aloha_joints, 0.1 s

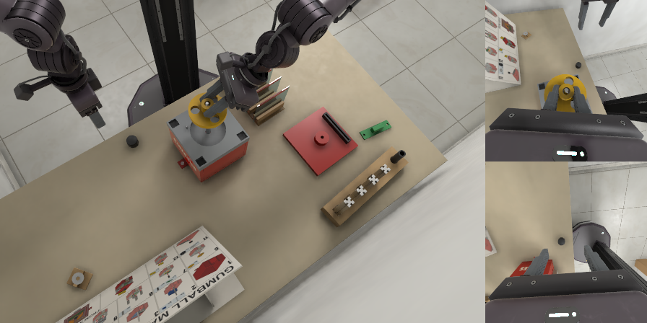R joints 118 54 -122 132 -72 6 50, 357 -204 1002, 0 0 -100, -91 -42 -1, 70. L joints 98 62 -107 126 -41 12 72, 407 58 1042, 7 -66 -75, -100 -9 -1, 27. Torso joints 788. Base. Camera 816 9 1783, -34 13 -93, 18 98 7
[1.718, 1.087, -1.861, 2.201, -0.712, 0.211, 1.253, 0.24, 2.056, 0.944, -2.130, 2.304, -1.265, 0.098, 0.864, 0.64, 0.788, 0.000, 0.000, 0.000]

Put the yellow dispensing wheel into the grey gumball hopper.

[1.680, 1.078, -1.876, 2.184, -0.687, 0.187, 1.220, 0.00, 2.056, 0.943, -2.130, 2.303, -1.265, 0.098, 0.864, 0.64, 0.788, 0.000, 0.000, 0.000]
